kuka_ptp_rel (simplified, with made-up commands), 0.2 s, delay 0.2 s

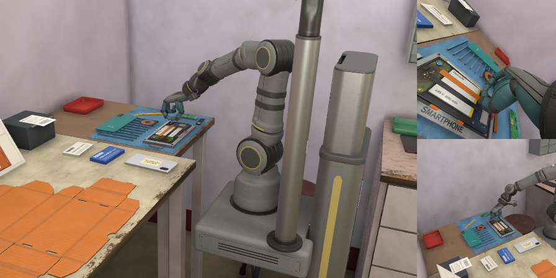R joints 14 -10 -23 127 39 33 -60, 408 -162 37, 11 4 -99, 99 -8 11, 0, tips 15 34 90, 17 43 92, 6 38 53. Torso joints 340. Base. Camera -214 1134 581, 32 -86 -39, -93 -36 3

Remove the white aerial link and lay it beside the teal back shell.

PTP_REL {A1 -1.06, A2 6.74, A3 1.26, A4 -7.47, A5 1.90, A6 1.37, A7 1.33}
